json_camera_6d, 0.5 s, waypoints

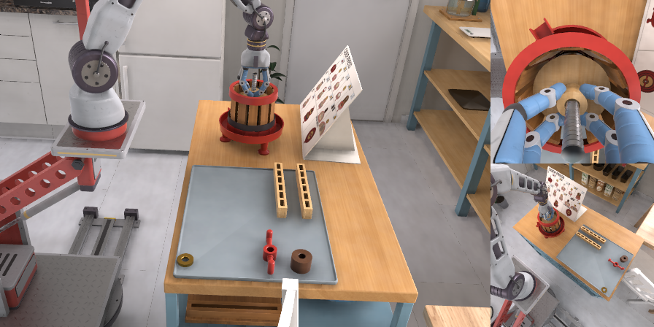R 28 -237 1660, -4 86 51, 100 4 2, 16, tips 21 -15 145, 18 17 146, -18 6 143, -18 -7 144. Base. Camera 859, 5 -85 -53
{"arm": {"position": [0.028, -0.237, 1.660], "rotation": [0.000, -0.515, 0.857, 0.999, 0.038, 0.024], "gripper": 0.016, "thumb": [0.021, -0.015, 0.145], "index": [0.018, 0.017, 0.146], "middle": [-0.018, 0.006, 0.143], "ring": [-0.018, -0.007, 0.144]}, "base": [0.000, 0.000, 0.000]}

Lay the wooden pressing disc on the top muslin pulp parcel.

{"arm": {"position": [0.028, -0.237, 1.660], "rotation": [0.000, -0.516, 0.857, 0.999, 0.037, 0.023], "gripper": 0.019, "thumb": [0.021, -0.017, 0.145], "index": [0.018, 0.018, 0.147], "middle": [-0.018, 0.008, 0.144], "ring": [-0.018, -0.009, 0.144]}, "base": [0.000, 0.000, 0.000]}
